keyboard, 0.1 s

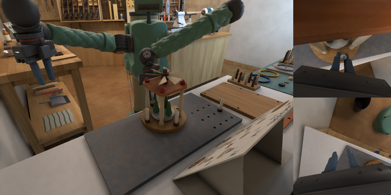R -350 217 514, 0 100 0, 33 0 94, 31. L 21 398 681, 10 82 -56, -98 -1 -19, 13. Camera 1287, -1 50 87, 100 2 0

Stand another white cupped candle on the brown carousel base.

L> x13
